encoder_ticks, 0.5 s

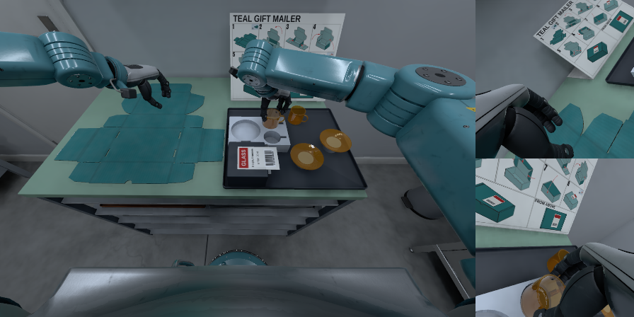R joints 96 14 -89 81 54 -108 117, 589 -116 84, 0 0 -100, 57 -82 0, 48, tips 15 16 124, 21 79 125, 4 79 125. L joints -47 127 47 107 65 -30 53, 598 239 138, 19 -7 -98, -92 33 -21, 30, tips 15 -24 124, 21 -69 126, 4 -69 126. Torso joints 248. Base. Head 0 56. Camera 163 0 450, 56 0 -83, 0 -100 0
3144,2205,1032,2969,2662,819,3383,48,15,16,124,21,79,125,4,79,125,1513,3497,2582,3270,2783,1711,2652,30,15,-24,124,21,-69,126,4,-69,126,248,0,0,2048,2049,2687

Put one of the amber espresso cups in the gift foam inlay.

3152,2203,990,2965,2683,852,3405,34,16,28,123,21,69,124,4,74,124,1512,3497,2582,3270,2782,1712,2653,30,15,-25,125,21,-69,126,4,-69,126,248,0,0,2048,2050,2686
